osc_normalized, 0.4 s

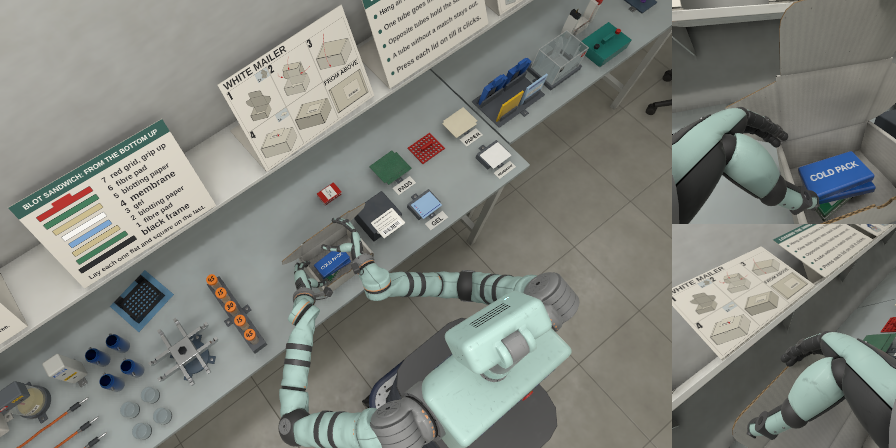R 554 42 1087, 85 51 -14, 52 -86 1, 71, tips 12 -2 105, 18 80 105, 10 82 105. L 532 126 943, 11 -64 -76, -99 -9 -6, 65, tips 13 0 104, 17 -78 106, 4 -79 106. Base. Camera 36 351 2524, 34 -22 -92, -61 -79 -4

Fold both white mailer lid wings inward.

[-0.099, 0.010, -0.272, -0.102, 0.166, 0.010, -0.74, 0.000, 0.000, 0.000, 0.000, 0.000, 0.000, -0.024, -0.005, -0.002, 0.231, 0.520, 0.158, -0.252, 0.039, 0.174, -0.63, 0.000, 0.000, 0.000, 0.000, 0.000, 0.000, 0.000, 0.000, 0.000, 0.000, 0.000, 0.000]
